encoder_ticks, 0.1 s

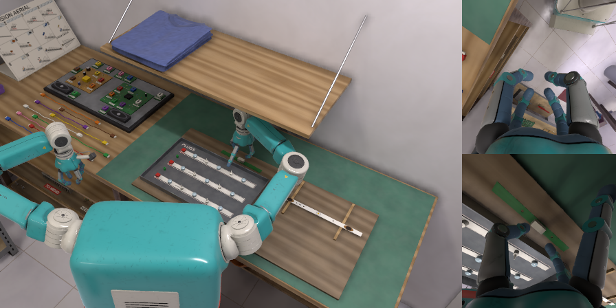R joints 84 55 -60 79 -90 99 -14, 559 -275 882, 0 1 -100, -56 -83 0, 38, tips 0 -28 122, 95 0 110, 0 24 122, -96 0 109. L joints 82 95 -53 130 -66 96 -69, 335 337 947, 0 0 -100, -59 -81 0, 29, tips 0 21 123, 21 0 123, 0 -21 123, -21 0 123. Torso joints 304. Base. Camera -660 -226 2116, 70 0 -71, 2 -100 3
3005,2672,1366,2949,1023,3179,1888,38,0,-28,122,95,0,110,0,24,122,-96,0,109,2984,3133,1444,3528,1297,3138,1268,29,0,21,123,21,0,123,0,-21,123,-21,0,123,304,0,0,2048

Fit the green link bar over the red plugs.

3004,2671,1366,2949,1022,3177,1888,36,0,-26,121,95,0,108,0,21,121,-95,0,108,2984,3133,1444,3528,1297,3138,1268,29,0,21,123,22,0,124,0,-22,123,-21,0,123,304,0,0,2048
